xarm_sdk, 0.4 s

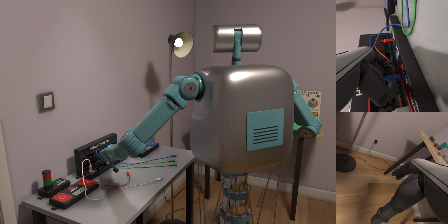R 366 -360 -12, 0 0 -100, 100 0 0, 96, tips 15 -12 123, 21 106 124, 4 106 125. L 485 555 49, 52 57 -63, -81 56 -16, 1, tips 15 -35 106, 19 -57 109, 6 -45 62. Base. Camera -920 712 657, 90 -37 -23, -38 -92 -1
right.set_servo_cartesian([366.2, -359.8, -11.9, 180.0, 0.0, 90.1])
right.set_gripper_position(850)
right.move_thumb(15.1, -12.0, 123.1)
right.move_index(21.2, 105.6, 124.3)
right.move_middle(4.1, 106.3, 125.3)
left.set_servo_cartesian([485.0, 554.7, 48.7, -165.5, 49.1, -113.7])
left.set_gripper_position(9)
left.move_thumb(15.4, -35.0, 106.3)
left.move_index(18.5, -56.9, 109.2)
left.move_middle(6.1, -45.1, 62.3)
base.move(0.0, 0.0, 0.0)

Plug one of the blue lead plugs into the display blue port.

right.set_servo_cartesian([366.8, -359.6, -12.0, 180.0, 0.0, 90.0])
right.move_thumb(15.0, -12.0, 123.1)
left.set_servo_cartesian([484.6, 554.3, 37.5, -164.8, 49.0, -113.1])
left.set_gripper_position(1)
left.move_thumb(20.6, -58.9, 90.4)
left.move_index(24.4, -32.6, 88.8)
left.move_middle(6.1, -45.1, 62.2)
base.move(-0.1, 0.1, 0.0)
